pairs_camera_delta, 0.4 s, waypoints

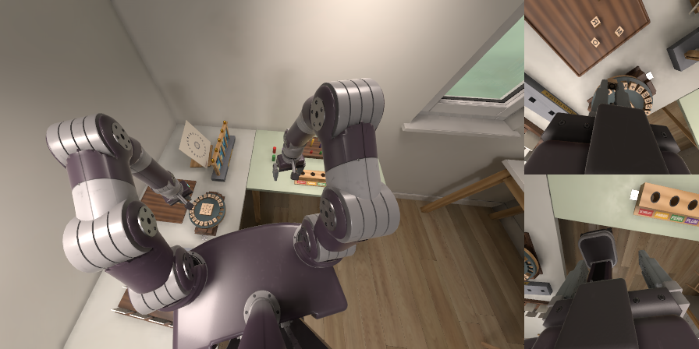R 106 0 746, 0 52 86, 97 -20 12, 94. L -338 109 775, -6 38 92, 79 -54 28, 16. Base. Camera 1648, 0 -52 -86

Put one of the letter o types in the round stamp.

R: position x=+0 y=+0 z=+0 rotation rx=+0.1 ry=-0.1 rz=+0.0 | L: position x=+109 y=+23 z=-8 rotation rx=+0.0 ry=+10.9 rz=+21.6 grip=-16 | base forward=+0 left=+0 turn_left=+0.0
